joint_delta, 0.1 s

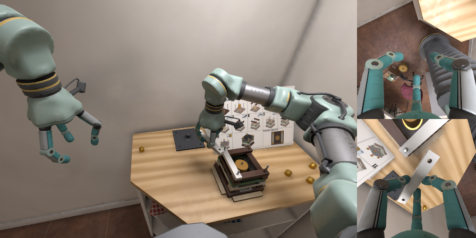R joints 84 55 -78 109 -133 121 91, 466 -296 165, 0 0 -100, -19 98 0, 26, tips 0 -23 146, 16 11 145, -16 11 145. L joints 113 29 -91 103 -107 118 -55, 451 109 316, 0 0 -100, 0 -100 0, 63, tips 0 40 147, 35 -20 147, -35 -20 147. Torso joints 378. Base. Camera 107 -32 606, 74 -29 -61, -36 -93 0

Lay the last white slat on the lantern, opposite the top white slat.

R501555534533496545638485t500506498i499497499m502496499 L500500500500500500500501t500501500i500500500m500500500 B500500500
